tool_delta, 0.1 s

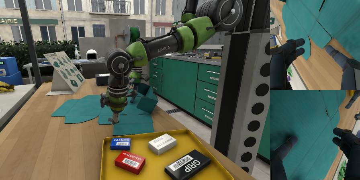R -39 265 752, -33 71 -62, -34 -70 -63, 78, tips 0 -48 145, 12 47 147, -12 47 147. L -111 253 548, -38 67 63, 35 74 -58, 45, tips 0 32 146, 12 -30 147, -12 -31 146. Base. Camera 316, -1 29 96, 100 2 0

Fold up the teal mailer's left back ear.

R502490506498501500529t500472495i500501500m500501500 L486505519501497498500t500500500i500500500m500500500 B500500500
